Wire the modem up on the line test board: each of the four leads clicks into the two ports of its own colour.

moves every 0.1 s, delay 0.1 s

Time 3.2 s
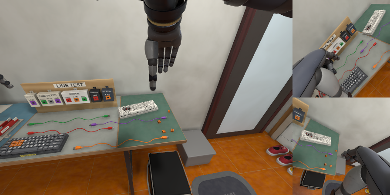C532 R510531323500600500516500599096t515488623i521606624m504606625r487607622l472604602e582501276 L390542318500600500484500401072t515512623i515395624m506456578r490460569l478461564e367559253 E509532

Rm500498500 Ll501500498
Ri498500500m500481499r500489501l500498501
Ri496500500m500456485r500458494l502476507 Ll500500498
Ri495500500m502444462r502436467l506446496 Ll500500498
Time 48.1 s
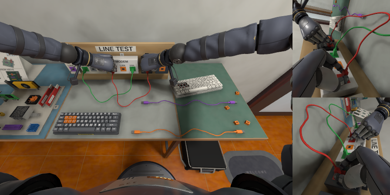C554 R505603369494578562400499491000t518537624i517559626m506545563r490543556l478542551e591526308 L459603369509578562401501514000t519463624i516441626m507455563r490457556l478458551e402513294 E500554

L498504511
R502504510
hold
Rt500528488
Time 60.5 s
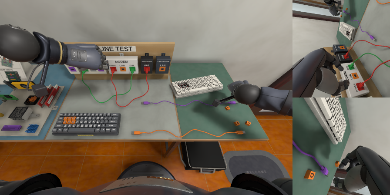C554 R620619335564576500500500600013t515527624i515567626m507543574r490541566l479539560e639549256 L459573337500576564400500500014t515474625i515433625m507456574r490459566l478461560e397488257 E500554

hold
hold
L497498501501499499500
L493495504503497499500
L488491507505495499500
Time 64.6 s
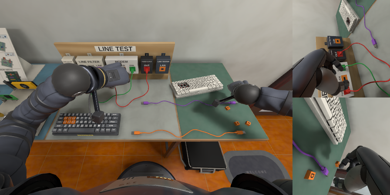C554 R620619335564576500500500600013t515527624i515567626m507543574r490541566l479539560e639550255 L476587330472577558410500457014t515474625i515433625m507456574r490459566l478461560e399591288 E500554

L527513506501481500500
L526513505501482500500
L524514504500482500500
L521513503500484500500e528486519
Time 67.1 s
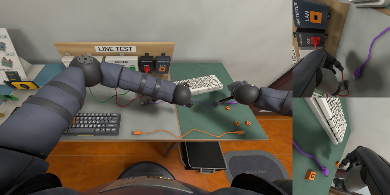C554 R620621335564576500500500600013t515527624i515567626m507543574r490541566l479539560e639550256 L505620335436577500500500400014t515474625i515433625m507456574r490459566l478461560e458560316 E500554

R500518500 L499518501e500519497
R500516500 L500516500500500500500e500517497
R500513500t500504500i500495500 L500512500t500495500i500504500e499515497
R499508500t500505500i500494500 L500508500t500494500e499509498
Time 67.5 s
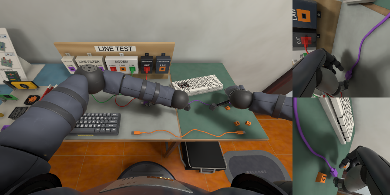C554 R620628335564576500500500600013t515527624i515567626m507543574r490541566l479539560e638552258 L504628335435576500500500400014t515474625i515433625m507456574r490459566l478461560e458568314 E500554

R500505500i500494500 L500506500i500504500e500507498
R500502500t501504500i501494500 Lt500495500i500505500
Rt501505500i501494500 Lt501495500i501505500
Ri501492500 Lt501495500i501505500
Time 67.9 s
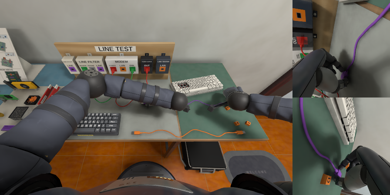C554 R620630335564576500500500600006t515531624i515562626m507543574r490541566l479539560e638552260 L505630335436576500500500400006t514468625i515437626m507456574r490459566l478461560e458571314 E500554

Rt500505500i501491499 Lt500494500i501507500
Rt500502499i501494498 Lt500498500i501506500
Rt501508498i502489496m500500499r500500499l500501499 L499501499t501492497i502510497r500500499
Rt501514495i503483493m500500497r500500497l501500497 Lt502484495i503517494m500500497r500500497l501500497
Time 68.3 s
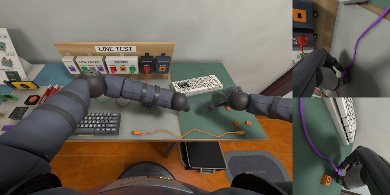C554 R620630335565576500500499600003t515534625i515560627m507543574r490541566l479539560e638552260 L505630335436576500500500400002t515465625i515439627m507456574r490459566l478461560e458571314 E500554

Rt502517494i504479492 Lt502479493i504522492
Rm500500497r500500497l501501497 Lm500500497r500500497
Rm500500497r500500497l501500497 Lm500500497r500500497l501500497
R500502498m500500497 Lm500500497
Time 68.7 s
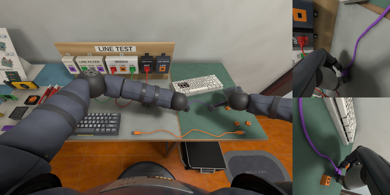C554 R620630336565576500500499600000t515536624i516559626m507543571r490540563l479539557e638552260 L504630335435576500500500400000t515462625i516439627m507456571r490459563l479461557e458571314 E500554

Rm500500497r500500497l500500498 Lm500500497r500500497
Lm500500497r500500497l500500498
R500500498m500500497r500501497l500500498 L500500499
R500494498 L500493499m500500497r500499497l500500498e501491502
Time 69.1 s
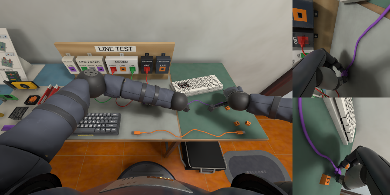C554 R620630335565576500500499600000t515536624i517560627m507543568r490540559l479540554e638552260 L504630335435576500500500400000t514462625i517439627m507456568r491460560l479461554e458571314 E500554

R499484499m500500497l500501498 L500484499e500478505
R498472500t502511496i501484494m500501497r499501498 L499472500t502485495i501517494m500500497l500499498e501469506
R494463500t502506498i500489496 L497463500t502490497i500512496m500499498r499499499e497462506
R489455500500498500500i500489497m500501499r499501499l500501499e502491491 L493455501500501500500e493457505
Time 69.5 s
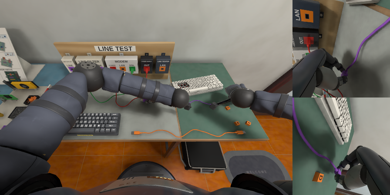C554 R619623335564577500500500600001t515535624i517559626m507544564r490541557l479540552e639551257 L504623335436576500500500400000t514463625i517440627m507456565r491459557l479460552e458563315 E500554

R483452501500495500500t501508498i500490497r500501500l500501500e501493496 L490452501500505500500t502488496i502514495r499498499l500499500e486453502
R477453501500489501500e502492490 L487454500500512500500t502486496i502516495e478453500
R472459499500483501500t501510497e503493488 L483459500499517500500t502489497i502512497l500499500e466462498
R466461500500481500500 L479462500499518500500e460467495
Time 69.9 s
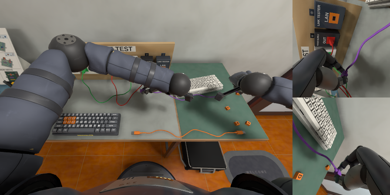C554 R612603335563577506491500600003t516533624i516558626m507544563r490542556l478541551e640548252 L500603335436577506490500400001t514464625i516440626m507455563r490457556l478459551e452543316 E500554

R460466501500482500500 L476465501500518499500i502512496
R455470502500482501500t501509498m500500501 L474470502500517499500i501513496r500500501
R453474502500483501500 L472475503500517500500
R451479502500484501500 L471479503500516500500
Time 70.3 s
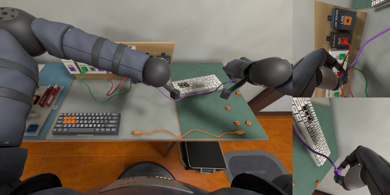C554 R595587337559577524463499593002t516534624i516558626m507544563r490543557l478541552e639544253 L490587336441577523464500407001t515464625i516440627m507455563r490457556l478458551e432530313 E500554

R450482502500485501500 L470482502500515500500
R449485503500485501500e486482530 L469485503500514500500
R448488503501486501500e482480532 L468488503500514499500
R447491503501486501500e480482533 L468491503500514499500
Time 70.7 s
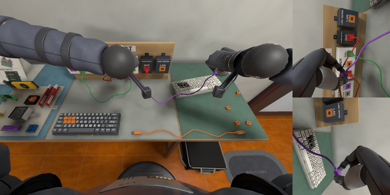C554 R573579338551578537442499582003t516534625i516558626m507544564r490543557l478541552e635537265 L478579338448577537442500418001t515464625i515440627m507455563r490457557l478458551e409527304 E500554

R447493503500486501500e476485534 L468493503500513499500
R447495503500487501500e474486534 L468495504500513500500
R448498504500487501500e471488533 L468498504500513500500
R447499504500487501500e469490532 L468499504500512499500t501487496i502513496
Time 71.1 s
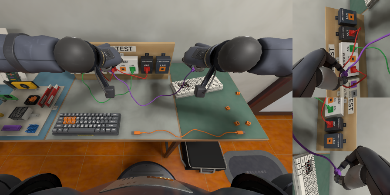C554 R549576340541578547427498568003t516534625i516558626m507544564r490543557l478541552e624530281 L464576340457577547427501432001t515464625i515440627m507455563r490457557l478458551e387531288 E500554

R447500504500488501500e468492531 L468500504500512499500t502485495i503515495r500500499
R447502504500488501500e466496530 L468501505500513500500t502484495i503517495
R448503504501487501500t500509497e466499527 L468503505500513500500t502482494i503519493
R448505505501487501500t500511497i502489497e465500525 L469505505500512500500t502481493i503520492
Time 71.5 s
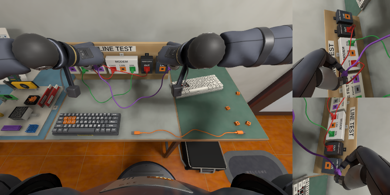C554 R525576342531579553415497553003t516534625i516558626m507544564r490543557l478541552e610526295 L450576342468578554415502447001t514464625i516440627m507455563r490457557l478458551e373538269 E500554

R448507505500487501500t500513496i502488496m500500499e464502523 L469507505500513500500t502479493i503522492
R448507505500487501500t501514495i502486495e464505521 L468508506500513500500m500500499
R449509505501487501500t502515495i503484494m500501499e465506518 L467509506500513500500
R449510506501487501500t502517494i503482493r500501499l500500499 L468511506500513500500t503483494i503517494
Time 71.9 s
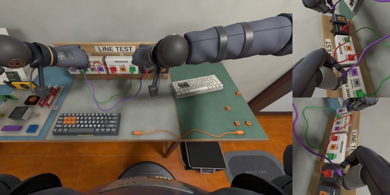C554 R501579345519579559407497535002t515534624i516558626m507544563r490543557l478541552e593527305 L436579345479578559406502465001t513464625i515441627m507455563r490457556l478458551e367544254 E500554

R450512507500486501500t502518494 L469512506500514500500t503486495i502515495
R450514508500485501500 L470514507500515500500t503488496i502512496
R451516508501485501500t502517494 L470515508500515500500m500500501
R452517509501485501500e464513509 L470517509500515500500
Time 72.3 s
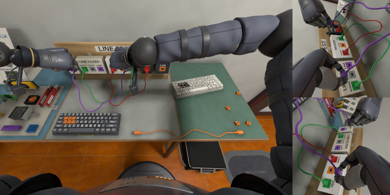C554 R477584348506579562401496515002t515534624i516558626m507545563r490543556l478541551e577531312 L423584348492578562401502485001t514464625i515441627m507455562r490457556l478458551e365548247 E500554

R452519510500487501500e463510506 L472518510500513500500
R453521512500493501500 L473521512501508500500
R457522514 L476522513
R465521514e465533502 L481520513
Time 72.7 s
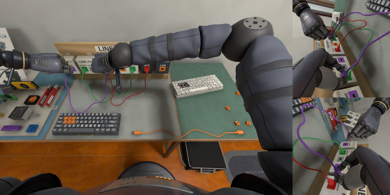C554 R455592352495578562400495498002t515534624i516558626m507545563r490543556l478541551e559537315 L410592352504578563400503502001t514464625i515440627m507455563r490457556l478458551e366549250 E500554

R475519514e476538501 L486518512
R486515514e484532499 L492514512
R493511512e492524498 L496511511
R497508509t502515495i503484494e495516499 L498508508
